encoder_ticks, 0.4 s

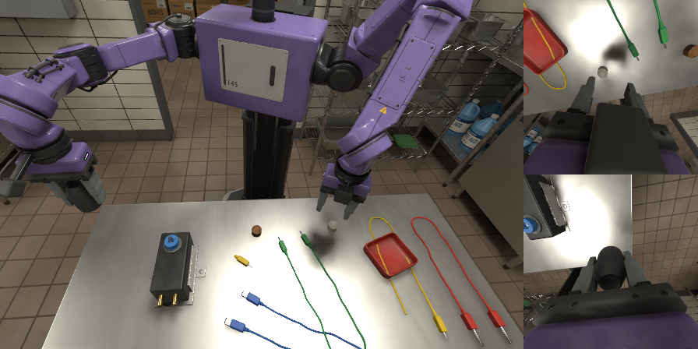R joints 86 32 108 75 -49 -133 -117, 592 -186 173, 0 0 -100, 45 -89 0, 46. L joints 167 25 -6 132 -27 -43 31, 376 311 94, 1 -1 -100, 0 -100 1, 56. Torso joints 750. Base. Camera 778 238 595, -65 -19 -73, -33 94 5
3029,2417,3281,2904,1494,539,721,46,3944,2332,1980,3546,1740,1554,2400,56,750,0,0,2048

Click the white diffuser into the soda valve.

3030,2419,3281,2907,1495,539,723,36,3860,2331,1938,3548,1658,1666,2377,56,750,0,0,2048
